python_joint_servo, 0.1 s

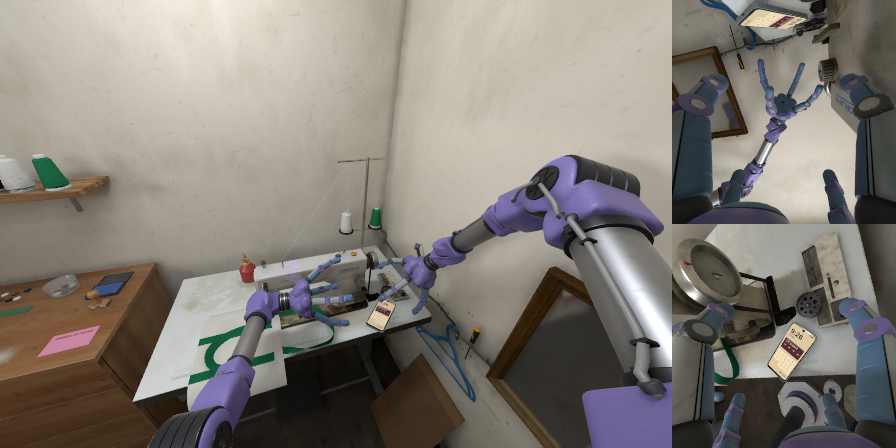R joints -63 143 78 -140 -36 103, 677 -451 899, 38 37 -85, -79 -34 -50, 191, tips 0 -101 181, 109 0 179, 0 109 179, -109 0 179. L joints 41 -16 36 109 -95 -129, 661 -206 960, -5 -100 0, 83 -4 -56, 195, tips 0 110 179, 110 0 179, 0 -110 179, -110 0 179. Camera 107 -26 1556, 84 -25 -48, -28 -96 0
right.servo_j([-1.093, 2.500, 1.369, -2.452, -0.627, 1.793])
right.gripper.move(0.191)
right.move_thumb(0.000, -0.101, 0.181)
right.move_index(0.109, 0.000, 0.179)
right.move_middle(0.000, 0.109, 0.179)
right.move_ring(-0.109, 0.000, 0.179)
left.servo_j([0.723, -0.280, 0.621, 1.903, -1.666, -2.248])
left.gripper.move(0.195)
left.move_thumb(0.000, 0.110, 0.179)
left.move_index(0.110, 0.000, 0.179)
left.move_middle(0.000, -0.110, 0.179)
left.move_ring(-0.110, 0.000, 0.179)

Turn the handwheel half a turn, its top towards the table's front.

right.servo_j([-1.124, 2.530, 1.341, -2.495, -0.643, 1.887])
right.gripper.move(0.188)
right.move_thumb(0.000, -0.099, 0.182)
left.servo_j([0.722, -0.280, 0.622, 1.902, -1.667, -2.247])
